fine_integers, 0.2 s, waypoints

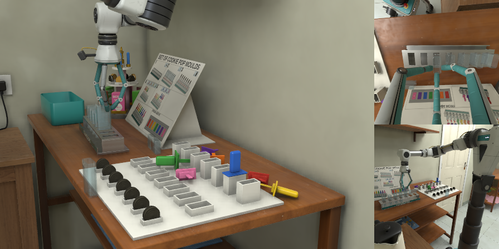R 536 -311 121, 2 3 -100, 100 -5 1, 16, tips 0 -15 199, 16 10 199, -8 5 197. Base. Camera -843 -681 419, 97 8 -25, 8 -100 0
53625,-31110,12137,-22728,-21566,-471,1603,0,-1529,19925,1563,983,19925,-779,543,19735,0,0,0

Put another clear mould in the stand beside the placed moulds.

53549,-31010,12194,-22718,-21557,-472,131,100,-532,19622,358,-313,19344,-414,338,19582,-15,7,-5
